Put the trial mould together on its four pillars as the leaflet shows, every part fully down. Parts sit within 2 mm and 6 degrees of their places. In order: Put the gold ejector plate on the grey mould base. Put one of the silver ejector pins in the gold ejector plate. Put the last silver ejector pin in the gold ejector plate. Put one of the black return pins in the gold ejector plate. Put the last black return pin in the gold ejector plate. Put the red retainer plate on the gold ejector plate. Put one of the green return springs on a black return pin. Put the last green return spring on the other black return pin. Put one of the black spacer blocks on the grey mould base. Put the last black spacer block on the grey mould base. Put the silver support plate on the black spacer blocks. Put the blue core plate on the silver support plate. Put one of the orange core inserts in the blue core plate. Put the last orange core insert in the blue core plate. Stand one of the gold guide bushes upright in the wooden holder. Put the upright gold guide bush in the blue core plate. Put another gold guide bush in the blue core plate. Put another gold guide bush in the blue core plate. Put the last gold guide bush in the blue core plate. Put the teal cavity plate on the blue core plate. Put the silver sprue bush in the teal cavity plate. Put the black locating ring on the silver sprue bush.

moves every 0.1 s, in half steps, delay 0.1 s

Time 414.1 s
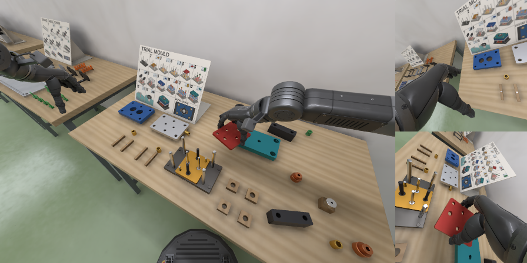C548 R530598335499600501435499576088t515496625i523599625m506599625r491540559l476557596e620544284 L392576357500600500500500400096t515512623i521394624m504394625r487393622l472396602e369553263 E500546

R398464451500468502500e444476553
R398464451502470502500e440478553
R402472452500470502500e434476551
R416498458500474502500
R432522467500480502500
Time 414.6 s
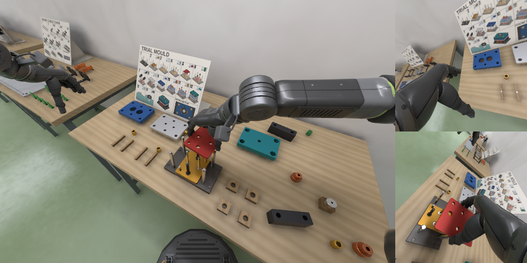C548 R505591322498600501418498557088t515496625i523599625m506599625r491540559l476557596e606538296 L392576357500600500500500400096t515512623i521394624m504394625r487393622l472396602e369553263 E500546

R459544478500488502500
R483546489
R498536494
R502520496
R502508498
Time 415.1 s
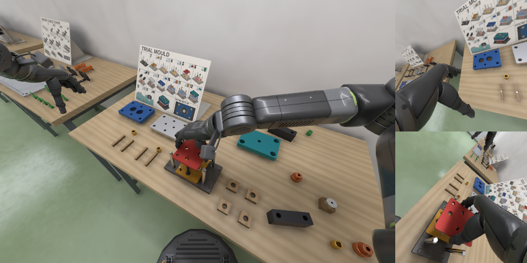C548 R498600318498600500414498551088t515496625i523599625m506599625r491540559l476557596e599542302 L393576357500600500500500400096t515512623i521394624m504394625r487393622l472396602e370553263 E500546

hold
hold
hold
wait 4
R502498498502498498500
R502498498504498496500
